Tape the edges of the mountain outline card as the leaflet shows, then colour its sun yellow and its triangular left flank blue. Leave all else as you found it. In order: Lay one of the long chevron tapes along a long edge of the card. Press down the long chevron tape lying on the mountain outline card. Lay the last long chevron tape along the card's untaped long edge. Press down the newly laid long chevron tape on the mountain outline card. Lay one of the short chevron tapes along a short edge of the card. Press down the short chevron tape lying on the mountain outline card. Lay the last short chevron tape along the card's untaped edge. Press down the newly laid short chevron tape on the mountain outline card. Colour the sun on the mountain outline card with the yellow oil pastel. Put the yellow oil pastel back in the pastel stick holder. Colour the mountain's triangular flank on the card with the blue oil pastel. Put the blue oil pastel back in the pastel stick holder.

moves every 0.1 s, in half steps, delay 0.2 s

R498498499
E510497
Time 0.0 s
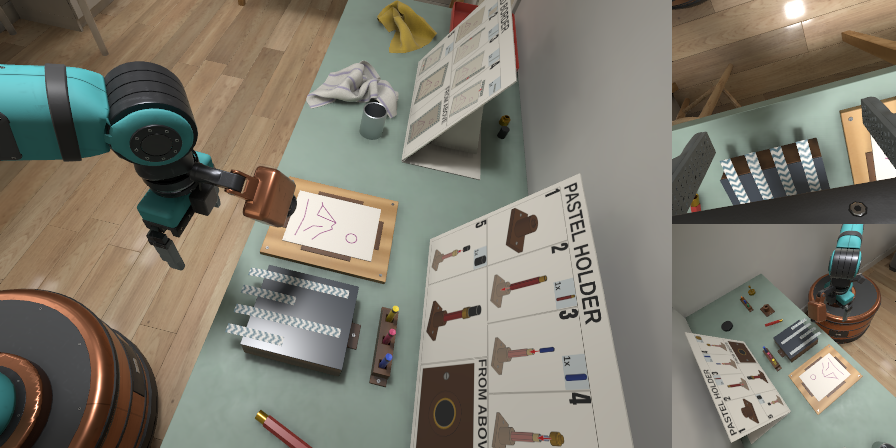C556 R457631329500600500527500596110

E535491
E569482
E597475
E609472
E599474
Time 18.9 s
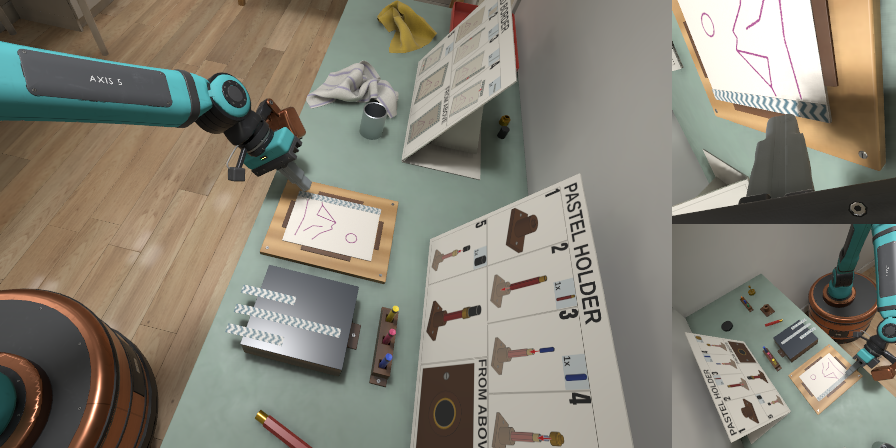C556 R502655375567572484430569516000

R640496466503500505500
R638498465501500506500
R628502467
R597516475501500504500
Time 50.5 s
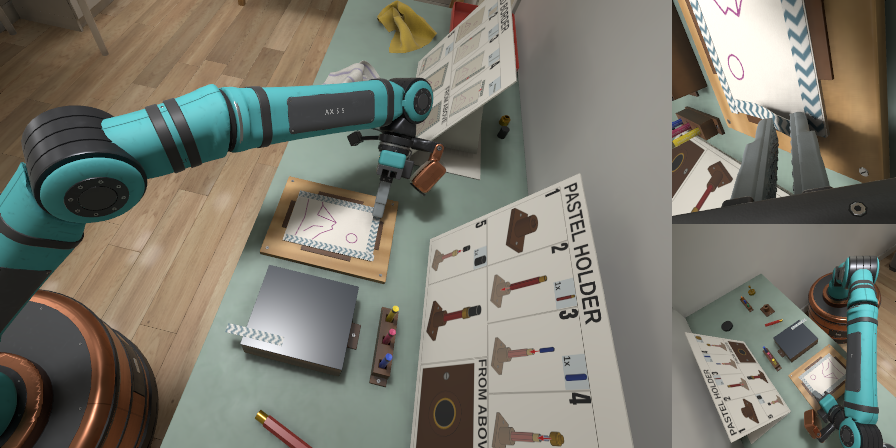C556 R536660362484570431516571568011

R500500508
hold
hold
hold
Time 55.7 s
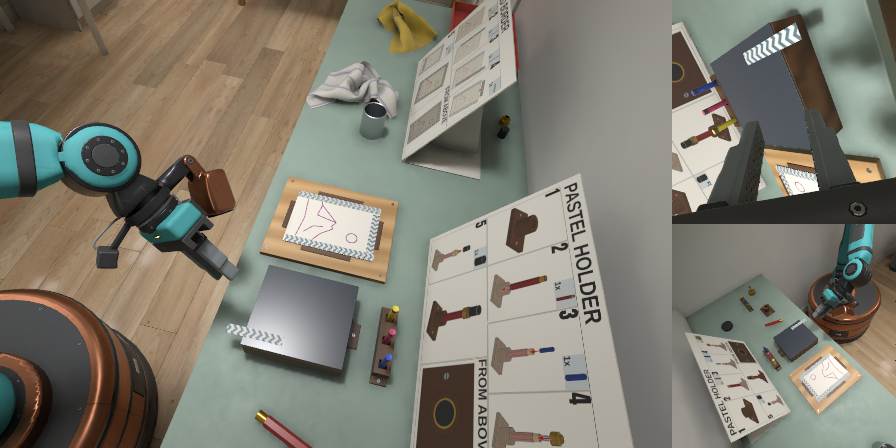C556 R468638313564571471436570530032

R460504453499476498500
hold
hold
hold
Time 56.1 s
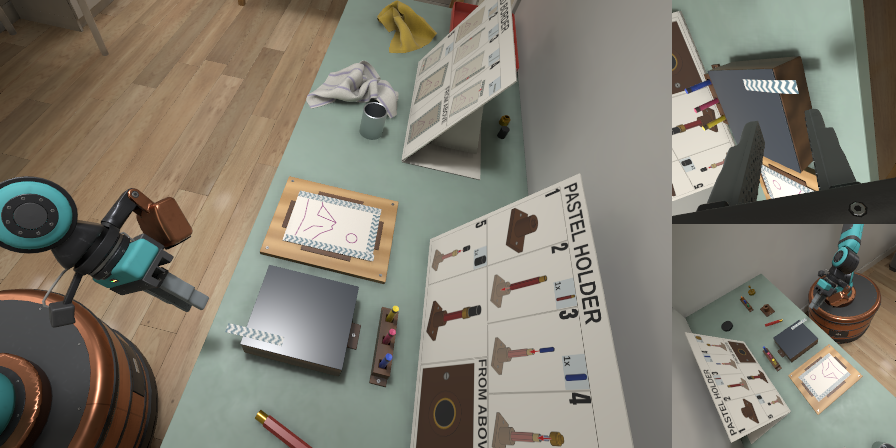C556 R460639303569570483432571517032

hold
hold
R512510497
R525524494
R543542490
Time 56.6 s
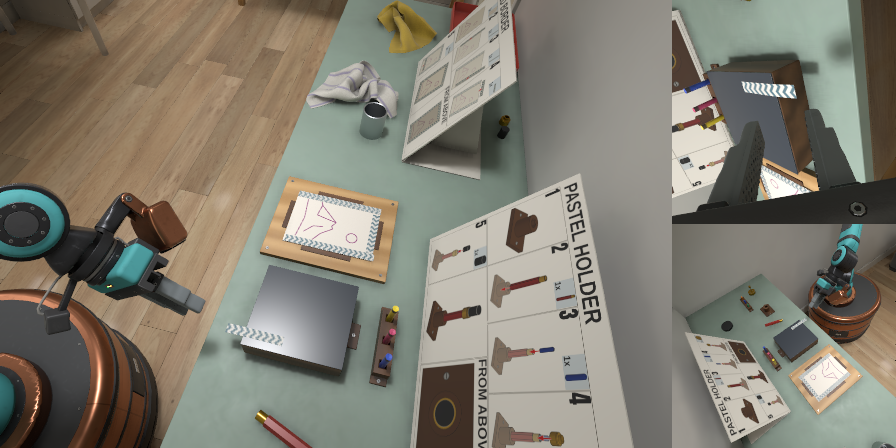C556 R459640302569570484431571516032

R553554487
R556558487
R554556487
R545546489
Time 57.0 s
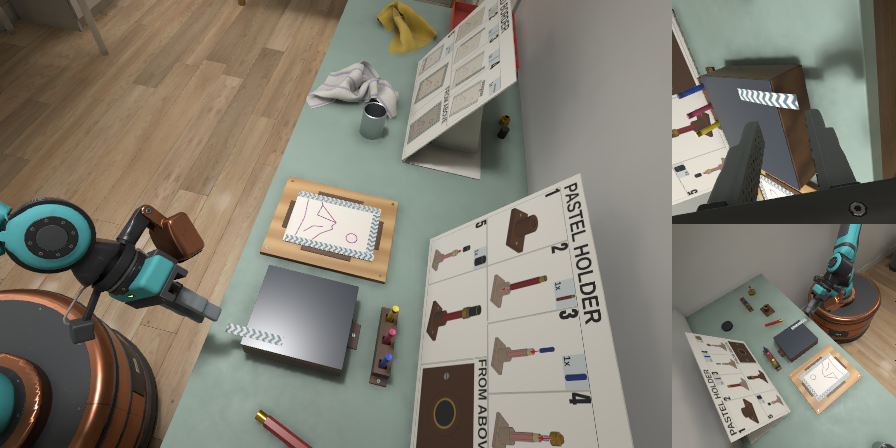C556 R465645301569571484431571516032

R533534492
R519520493
R512510497
R506494499
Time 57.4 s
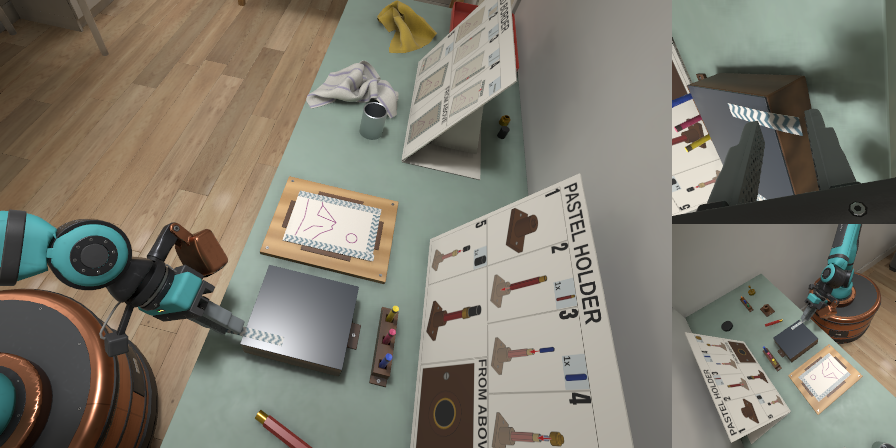C556 R473653299569571484431571516032

R502484500
R500474498
R498472499
R498476499
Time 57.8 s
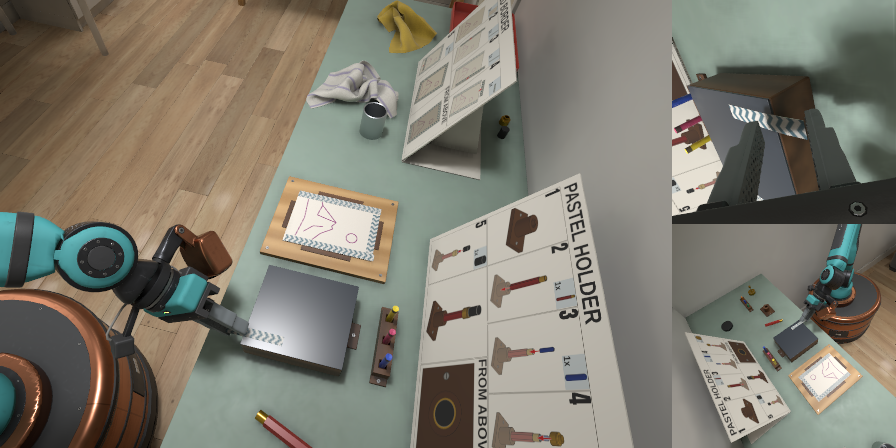C556 R474653299569570484431571516032

R496482501
hold
hold
hold
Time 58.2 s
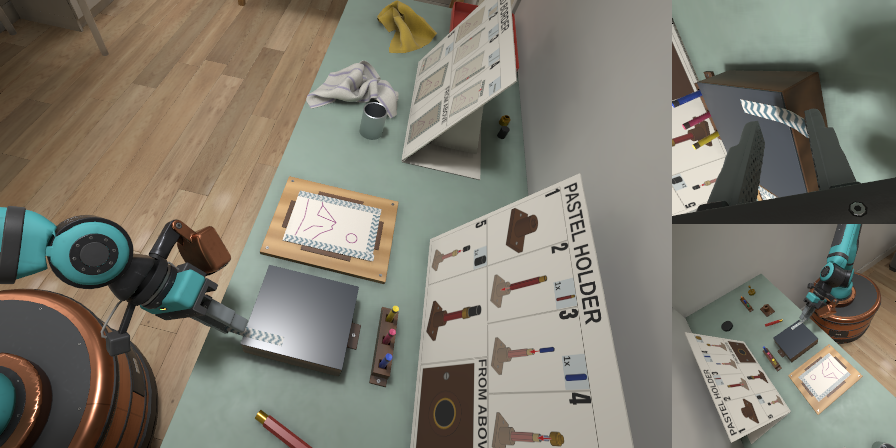C556 R474650299569570484431571516032

R498498499500500500468
hold
hold
hold
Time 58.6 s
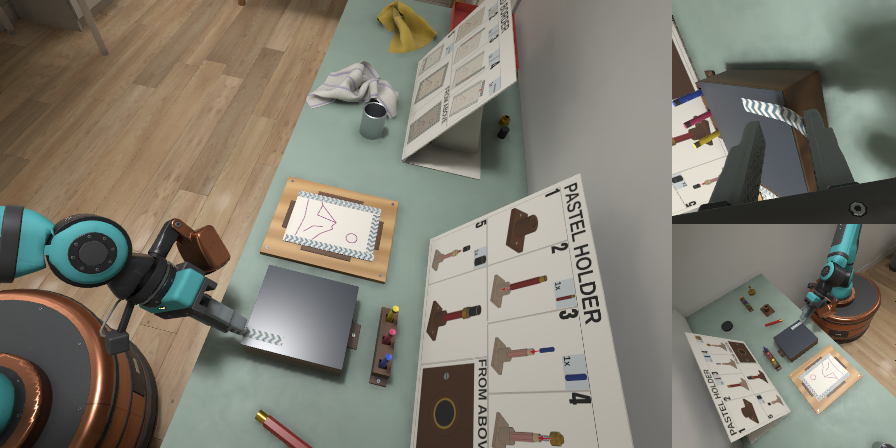C556 R474650299569570484431571516020

hold
hold
R504486499
R508472498
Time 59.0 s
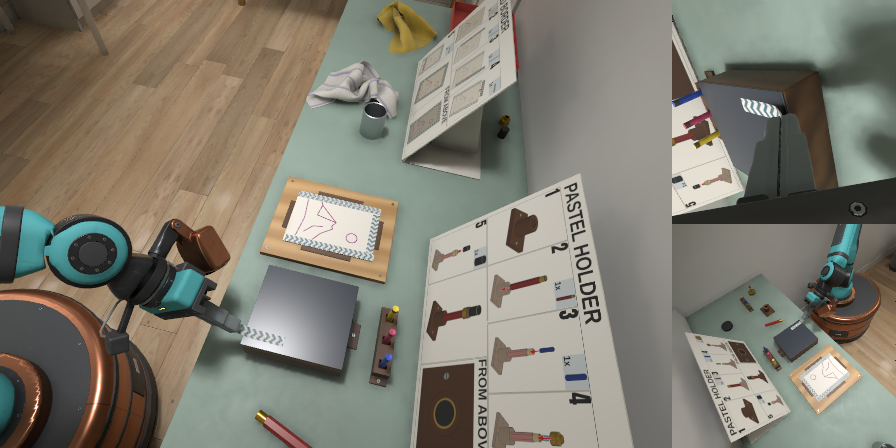C556 R474650299569571484431571516000

R516458496
R519450495
R525446494
R531446493
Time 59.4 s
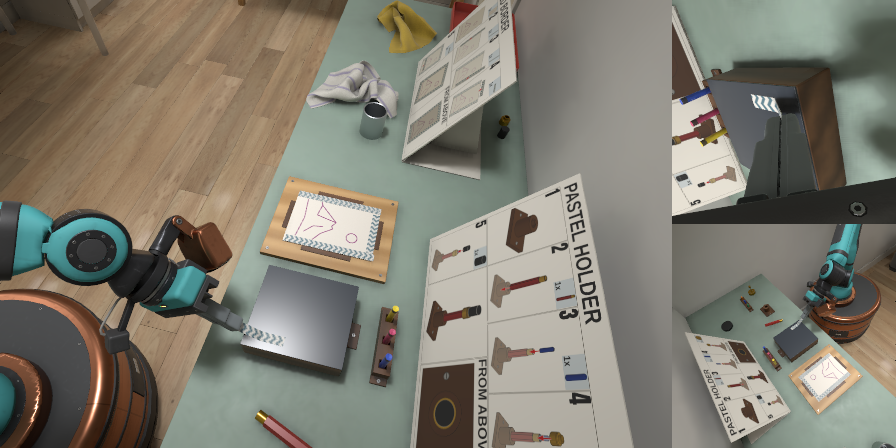C556 R475646298569571484431571516000

R537448491
R539450491
R539452491
R535456494
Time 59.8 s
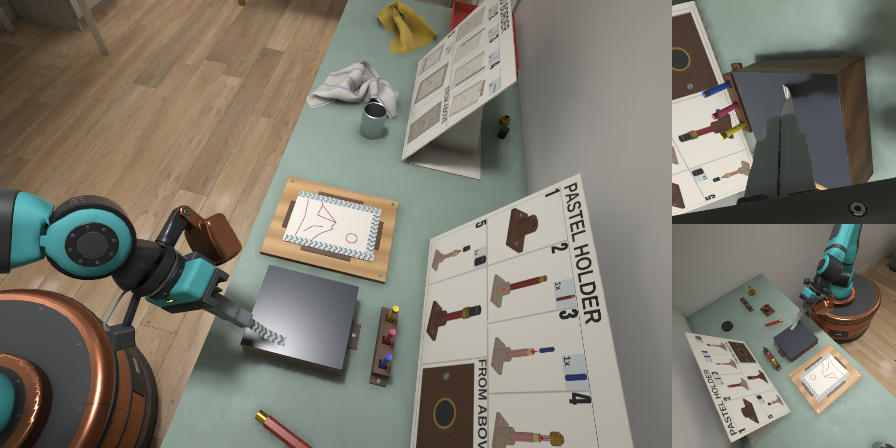C556 R480638297569571484431571516000

R529458508500508500500
R522462524500518500500
R515472544500532500500
R511480557500542500500
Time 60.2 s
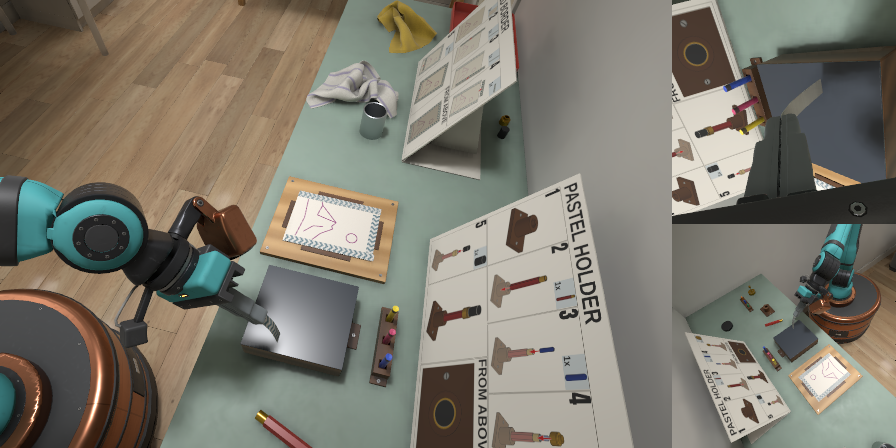C556 R486632297569571483431571517000

R506490565500548500500
R504494567499550498500
R502494567499552498500
R502496567499552498500
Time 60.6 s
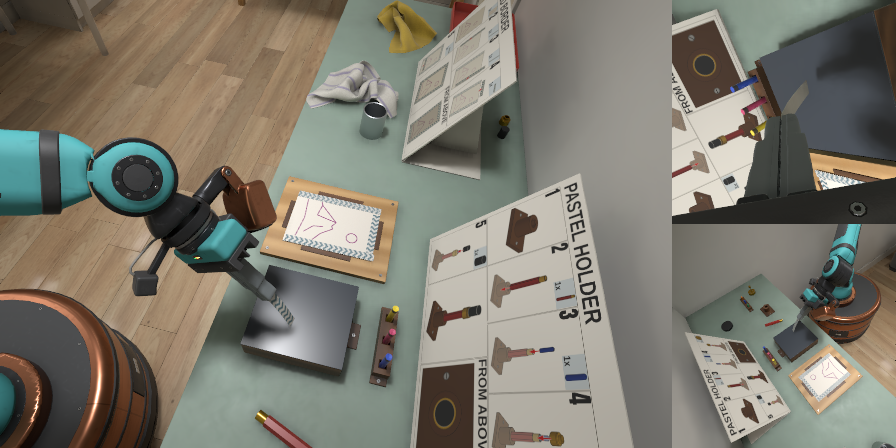C556 R488629305563571469436570531000

R503496569500552500500
R503496569500552500500
R503496568500552500500
R502498568499552499500
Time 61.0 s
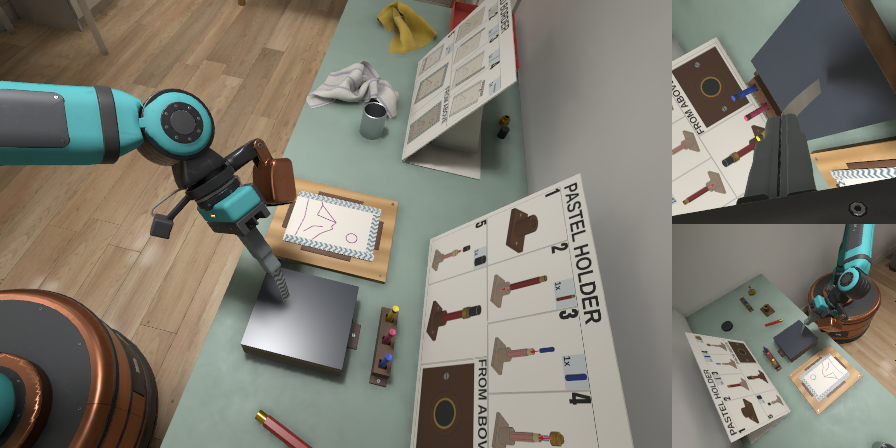C556 R488629316553571453447571547000

R501498568499552499500
R501500570498552499500
R502502569500552500500
R502506568500552500500
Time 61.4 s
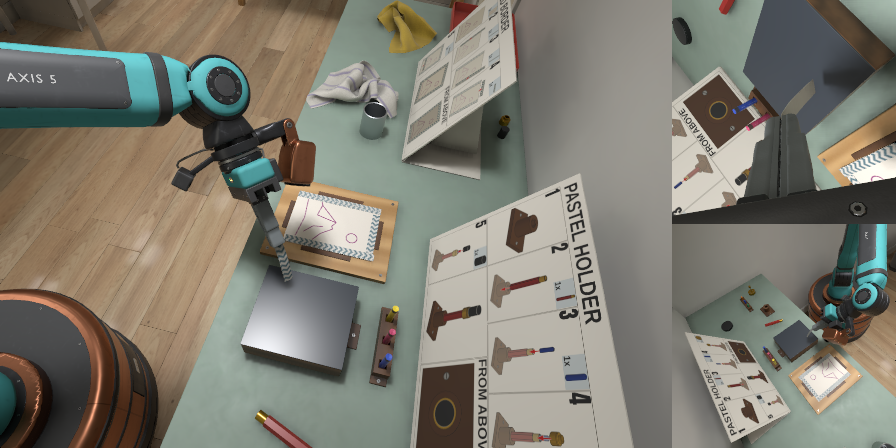C556 R489629326538571440462571560000

R503512566499552502500
R502518564499552502500
R503524560499552502500
R504530557500552500500
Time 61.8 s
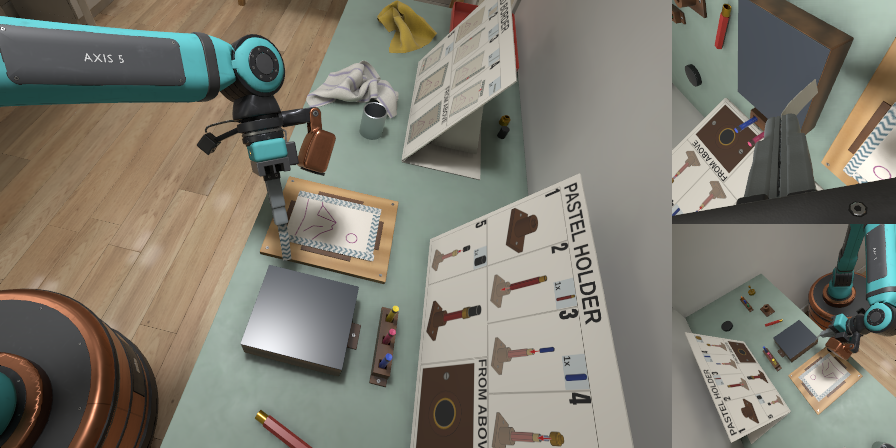C556 R490630337521571432480571568000

R504534554500552500500
R505540553500552500500
R505540550500550500500
R505540546500548500500
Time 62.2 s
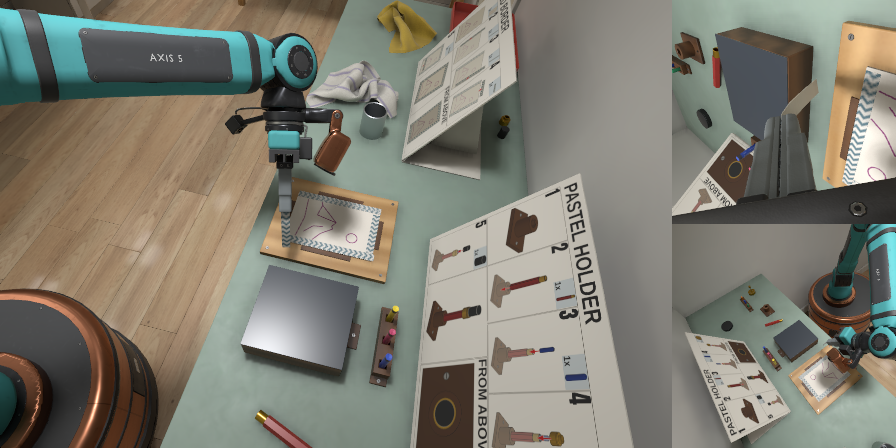C556 R490635346502571429499571571000

R503536540500534500500
R503532536
R505526538
R507522539
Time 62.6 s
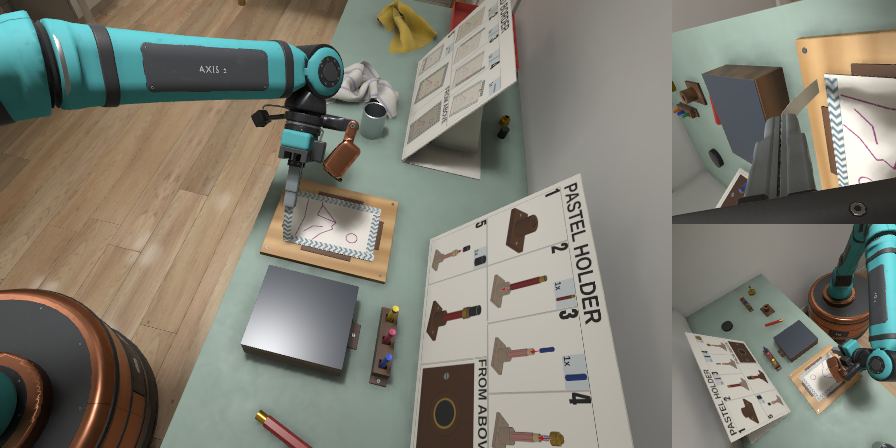C556 R491642353486571431515571569000

R508522543
R508522543
R508524541
R507524537
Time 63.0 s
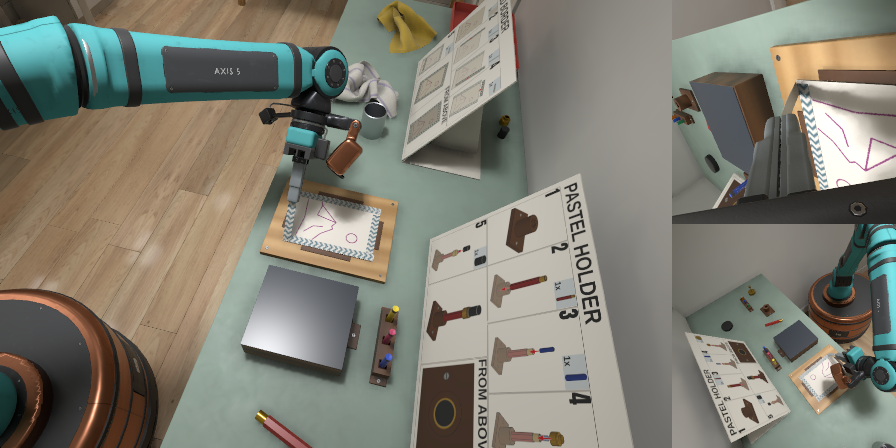C556 R493646359484571431516571569000

R504520528
R503516520
hold
R499502504
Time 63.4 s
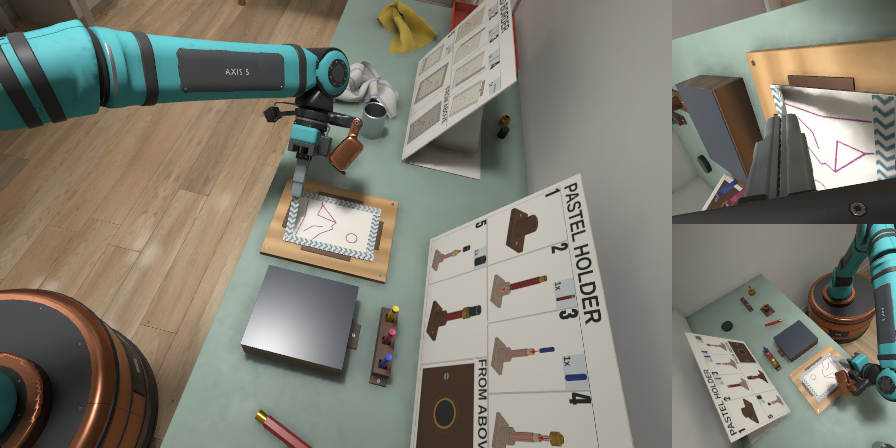C556 R494650365484571431516571569000

hold
hold
hold
R499502506
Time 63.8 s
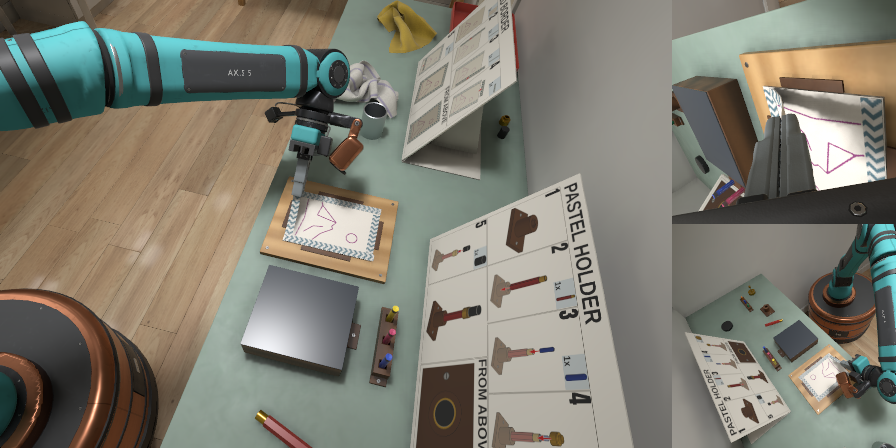C556 R494651366484571431516571569000

R499508513
R500514516
R501518514
R501522512
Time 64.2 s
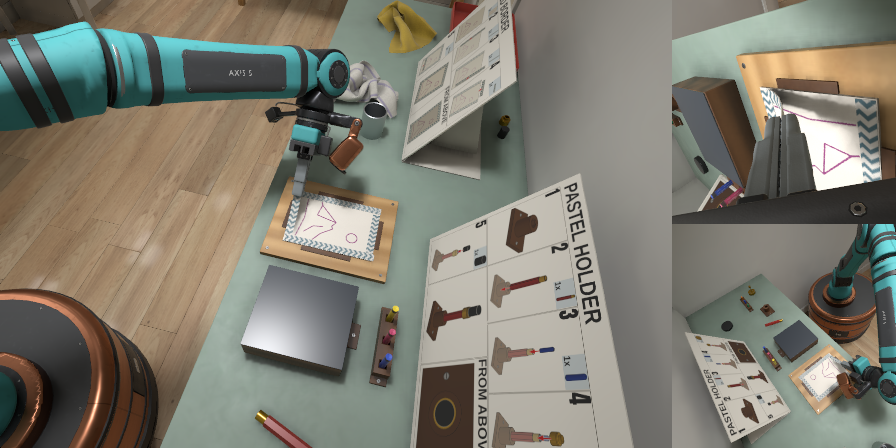C556 R494652367484571431516571569000

R502522508
R500522508
R501522506
R501520504
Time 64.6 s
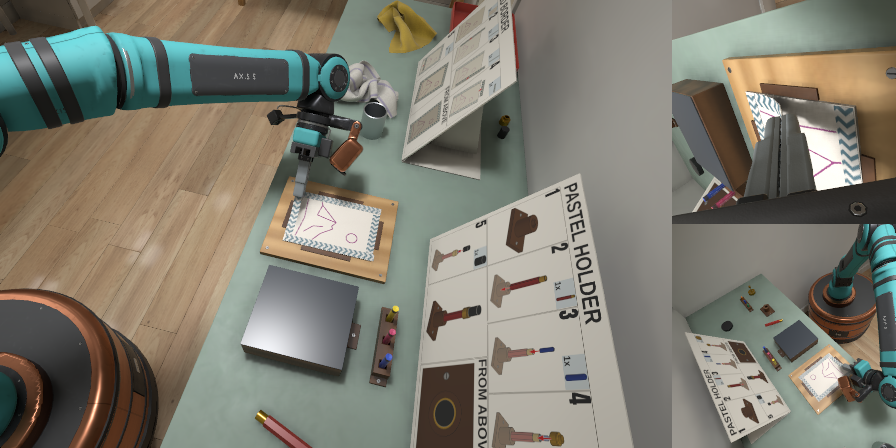C556 R495655369484571431516571569000

R501518504
R500512502
R499508502500500500512
R498504499
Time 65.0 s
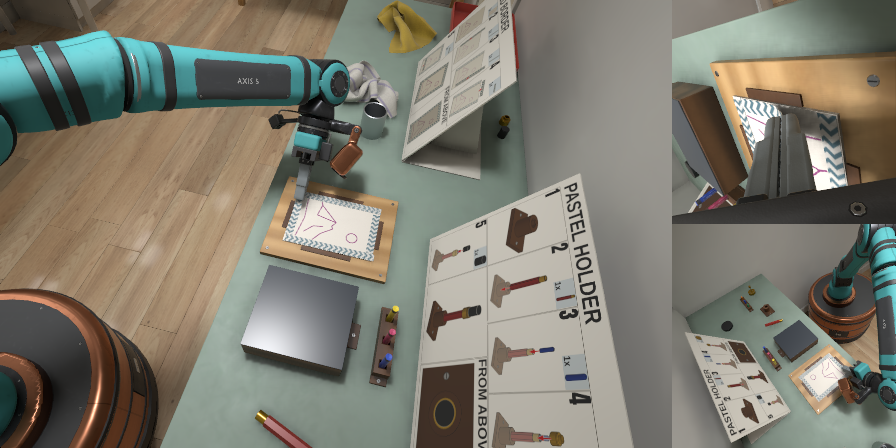C556 R495659369484571431516571569000

hold
R498500500
R499500506
R501500512
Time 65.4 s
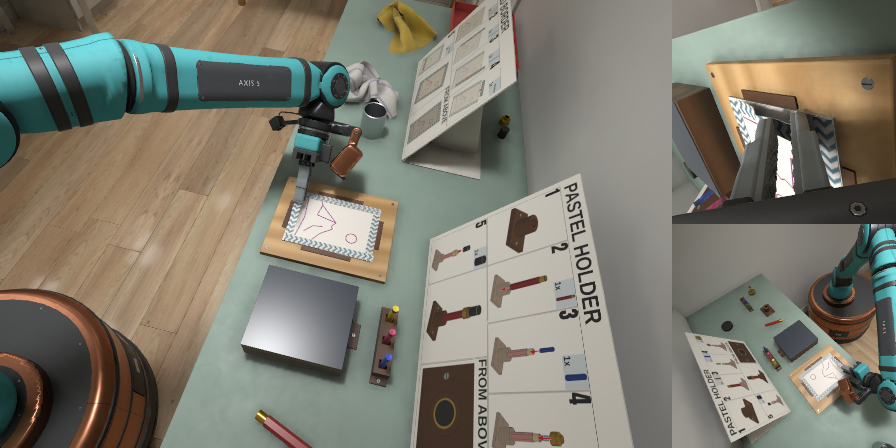C556 R495660370484571431516571569012

R503500520
R504500526
R504500528
hold
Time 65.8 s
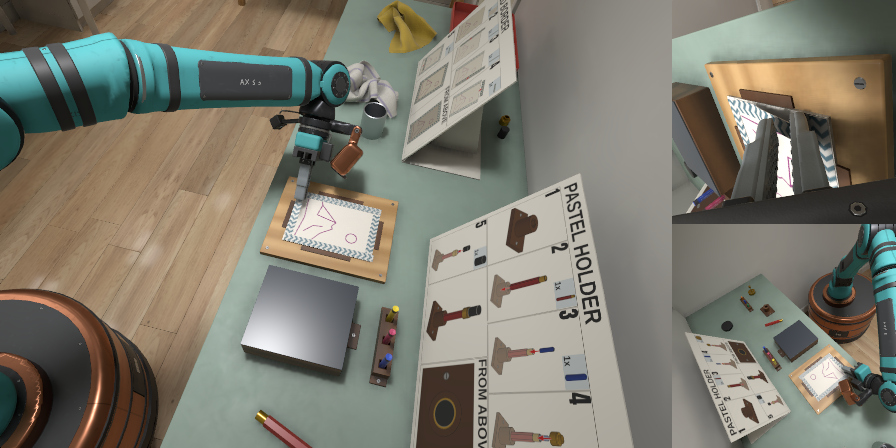C556 R496660371484570431516571568011

R501500514
hold
hold
hold
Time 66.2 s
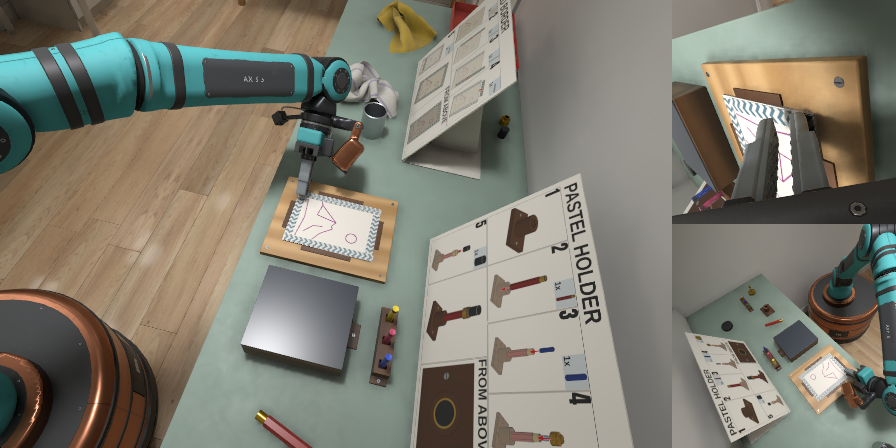C556 R496659374484570430516572568011

hold
R497482495504500499500
R494468483506500499489
R486462448508500498500
R478466413510500498500
